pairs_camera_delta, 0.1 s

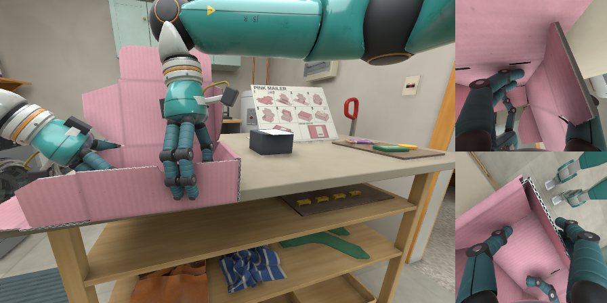R -48 41 276, 13 99 11, -25 14 -96, 71, tips 0 -40 149, 12 48 151, -12 48 150. L -194 43 343, 63 51 59, -39 -45 81, 42, tips 0 35 145, 12 -18 141, -12 -31 147. Base. Head -13 15. Camera 152, 0 -97 -25

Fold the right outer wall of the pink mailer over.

R: position x=+9 y=+4 z=+10 rotation rx=+1.0 ry=-11.1 rz=-2.4 grip=-14 thumb thumb_x=+0 thumb_y=+7 thumb_z=-3 index index_x=+0 index_y=-8 index_z=-3 middle middle_x=+0 middle_y=-8 middle_z=-2 | L: position x=-5 y=+22 z=+2 rotation rx=-1.1 ry=-0.1 rz=+0.9 grip=+7 thumb thumb_x=+0 thumb_y=-1 thumb_z=+0 index index_x=+0 index_y=-14 index_z=+5 middle middle_x=+0 middle_y=+0 middle_z=+0 | base forward=+0 left=+0 turn_left=+0.0
